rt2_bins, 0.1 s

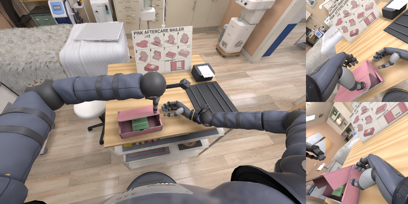R 466 -126 948, -4 99 -17, 100 3 -7, 32, tips 15 23 125, 21 70 126, 4 70 125, -13 71 121, -28 72 109. L 437 -57 1074, -10 0 -99, -99 -1 10, 66, tips 15 -6 124, 21 -87 126, 4 -87 125, -13 -88 122, -27 -87 110. Base. Head -8 54. Camera 123 -10 1522, 58 -8 -81, -14 -99 0

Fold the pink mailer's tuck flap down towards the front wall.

0 128 129 128 128 128 128 170 128 128 128 128 128 128 128 128 128 128 128 128 128 128 128 128 128 128 128 128 128 80 128 128 128 128 128 128 128 128 128 128 128 128 128 128 128 128 128 128 128 128
